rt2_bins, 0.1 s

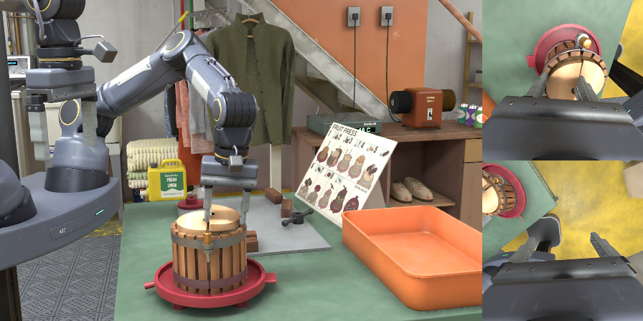R 381 -301 1154, 0 0 -100, 0 -100 0, 110. L 530 -13 959, -14 6 -99, -93 -36 11, 61. Base. Camera 930 -1017 1314, -33 92 -22, 94 34 -2

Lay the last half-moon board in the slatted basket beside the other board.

0 128 128 128 128 128 128 0 128 128 127 128 128 128 83 128 128 128
